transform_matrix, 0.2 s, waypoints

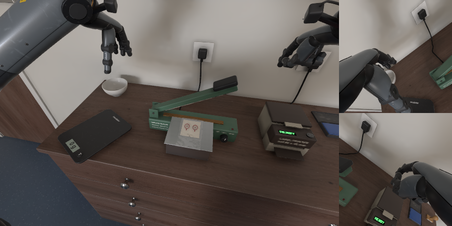R 570 -208 1118, 0 0 -100, 100 0 0, 0, tips 35 77 94, 30 110 120, 6 40 65, -13 37 59. L 546 264 1124, 0 0 -100, -100 0 0, 96, tips 17 13 122, 29 -106 123, 6 -107 125, -18 -107 121. Camera 132 18 1326, 73 16 -67, 22 -98 0
right matrix: -0.001 1.000 -0.001 0.570 1.000 0.001 0.000 -0.208 0.000 -0.001 -1.000 1.118; gripper: 0.000; thumb: 0.035 0.077 0.094; index: 0.030 0.110 0.120; middle: 0.006 0.040 0.065; ring: -0.013 0.037 0.059
left matrix: 0.001 -1.000 -0.002 0.546 -1.000 -0.001 0.000 0.264 0.000 0.002 -1.000 1.124; gripper: 0.096; thumb: 0.017 0.013 0.122; index: 0.029 -0.106 0.123; middle: 0.006 -0.107 0.125; ring: -0.018 -0.107 0.121

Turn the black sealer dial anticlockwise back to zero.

right matrix: -0.006 1.000 0.008 0.568 1.000 0.006 0.002 -0.207 0.002 0.008 -1.000 1.115; thumb: 0.035 0.077 0.095; index: 0.029 0.111 0.120
left matrix: 0.001 -1.000 -0.001 0.546 -1.000 -0.001 0.000 0.264 0.000 0.001 -1.000 1.124
